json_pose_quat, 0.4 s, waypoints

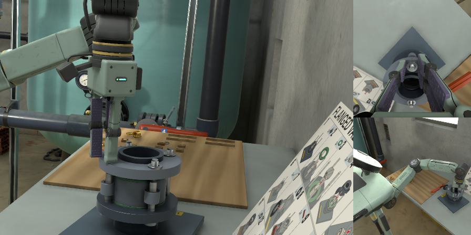R 654 -340 158, 0 0 -100, -56 83 0, 23. Base. Camera 827 -1082 376, -9 98 -20, 99 10 8
{"arm": {"position": [0.654, -0.340, 0.158], "rotation": [0.001, -0.296, 0.955, 0.000], "gripper": 0.023}, "base": [0.000, 0.000, 0.000]}

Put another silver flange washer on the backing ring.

{"arm": {"position": [0.654, -0.341, 0.158], "gripper": 0.038}}
